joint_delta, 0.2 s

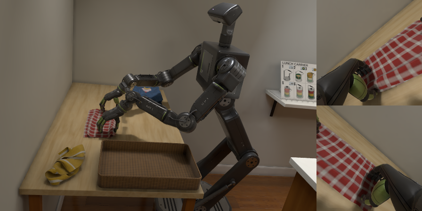R joints 40 20 -46 81 17 -68 40, 591 -130 25, 1 -1 -100, 100 2 1, 54, tips 15 12 124, 21 81 125, 4 82 125, -12 82 121, -27 84 109. L joints 35 13 -38 81 7 -71 38, 590 110 25, 3 1 -100, -100 -3 -3, 54, tips 15 -12 124, 21 -81 125, 4 -81 125, -12 -82 121, -28 -84 109. Torso joints 443. Base. Camera 584 1421 722, -16 -91 -38, -98 12 13

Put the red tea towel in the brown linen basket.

R496504501511500494502499t500499500i500500500m500500500r500500500l500500500 L495503500511499494502501t500501500i500500500m500500500r500500500l500500500 B500500500
